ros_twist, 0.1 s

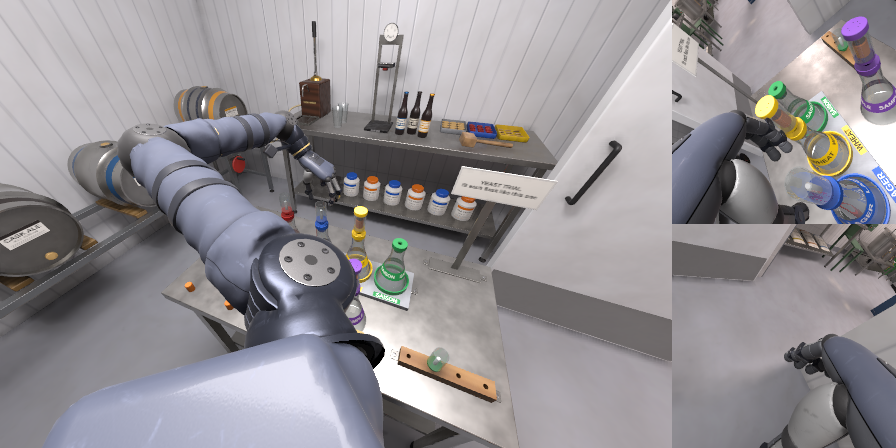R 499 -239 341, 0 0 -100, 100 0 0, 96, tips 15 -12 123, 21 106 124, 4 106 125, -13 107 122, -28 104 102. L 179 636 308, 0 1 -100, -79 61 0, 53, tips 15 -13 124, 24 -81 126, 6 -81 125, -10 -41 64, -22 -40 57. Head 75 41. Camera 73 81 694, 20 73 -66, 96 -27 0

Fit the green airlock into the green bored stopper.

right_twist: {linear: {x: 0.000, y: 0.000, z: 0.000}, angular: {x: 0.00, y: 0.00, z: 0.00}}
right_gripper: {position: 0.096}
right_thumb: {thumb_x: 0.000, thumb_y: 0.000, thumb_z: 0.000}
right_index: {index_x: 0.000, index_y: 0.000, index_z: 0.000}
right_middle: {middle_x: 0.000, middle_y: 0.000, middle_z: 0.000}
right_ring: {ring_x: 0.000, ring_y: 0.000, ring_z: 0.000}
right_little: {little_x: 0.000, little_y: 0.000, little_z: 0.000}
left_twist: {linear: {x: 0.060, y: -0.116, z: 0.112}, angular: {x: -0.04, y: 0.02, z: -0.28}}
left_gripper: {position: 0.053}
left_thumb: {thumb_x: 0.000, thumb_y: 0.000, thumb_z: 0.000}
left_index: {index_x: 0.000, index_y: 0.000, index_z: 0.000}
left_middle: {middle_x: 0.000, middle_y: 0.000, middle_z: 0.000}
left_ring: {ring_x: 0.000, ring_y: 0.000, ring_z: 0.000}
left_little: {little_x: 0.000, little_y: 0.000, little_z: 0.000}
head: {pan: 0.00, tilt: 0.00}
